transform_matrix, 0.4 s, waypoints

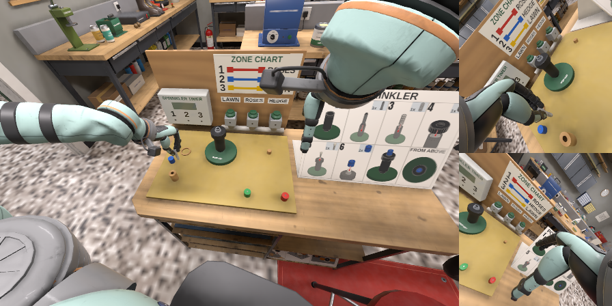R 404 -15 322, 0 0 -100, 100 0 0, 81, tips 13 -10 103, 18 89 104, 3 90 105. L 403 325 146, 0 0 -100, -100 8 0, 6, tips 12 -29 105, 18 -45 105, 4 -50 106. Camera 143 30 530, 60 25 -76, 34 -94 -5
right matrix: 0.000 1.000 -0.002 0.404 1.000 0.000 -0.002 -0.015 -0.002 -0.002 -1.000 0.322; gripper: 0.081; thumb: 0.013 -0.010 0.103; index: 0.018 0.089 0.104; middle: 0.003 0.090 0.105
left matrix: -0.085 -0.996 -0.003 0.403 -0.996 0.085 0.000 0.325 0.000 0.003 -1.000 0.146; gripper: 0.006; thumb: 0.012 -0.029 0.105; index: 0.018 -0.045 0.105; middle: 0.004 -0.050 0.106

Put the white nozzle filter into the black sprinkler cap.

right matrix: -0.001 1.000 -0.002 0.405 1.000 0.001 0.000 -0.015 0.000 -0.002 -1.000 0.322
left matrix: -0.353 -0.935 0.000 0.464 -0.935 0.353 0.000 0.283 0.000 0.000 -1.000 0.181; gripper: 0.000; thumb: 0.014 -0.038 0.101; index: 0.017 -0.040 0.104; middle: 0.003 -0.045 0.104
